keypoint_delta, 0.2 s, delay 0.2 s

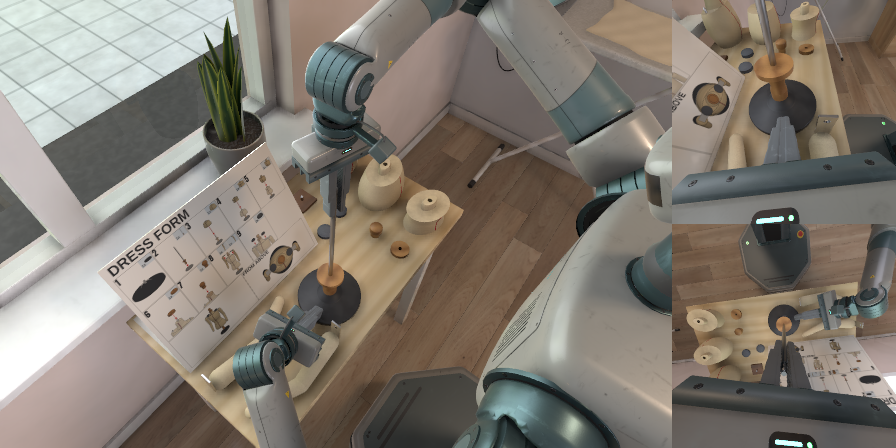R 18 599 469, 0 100 0, -81 0 -58, 9. L -12 919 412, 36 66 66, 88 0 -47, 0. Base. Camera 948, 3 81 58, 100 -4 0

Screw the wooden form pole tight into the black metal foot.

R499501501495499474507500527 L500506502500502498500502498 B500500500
